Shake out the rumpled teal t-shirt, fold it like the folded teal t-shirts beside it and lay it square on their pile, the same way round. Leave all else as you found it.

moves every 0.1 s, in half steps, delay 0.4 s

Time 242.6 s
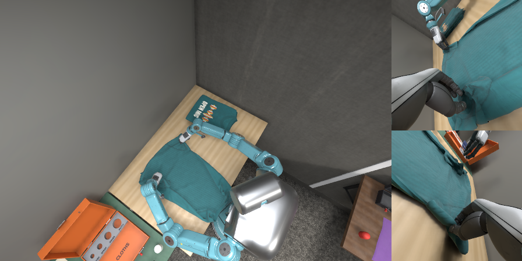C565 R474837389488598517416500446000t519546623i519561623m504549626e564799373 L432817308477597490475484404018t516469624i521439625m504432625e466792235

L498454448508468492500
L498454450508466492500
L498454450508466494500
L500454450508468494500
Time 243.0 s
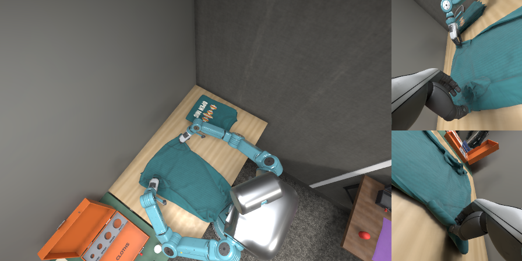C565 R474837389488598517416500446000t519546623i519561623m504549626e564799373 L432807297483598492499492400036t515479624i521428625m504428625e465793224

L500466462506476494500
hold
L500498496
L500500500500500500500
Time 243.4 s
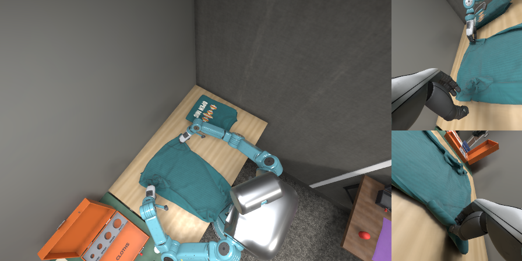C565 R474837389488598517416500446000t519546623i519561623m504549626e564799373 L432797286489599496523498403037t515479624i521427625m504427625e465792214

hold
hold
hold
hold
L489524516500514504500t500494500i500505500m500505500
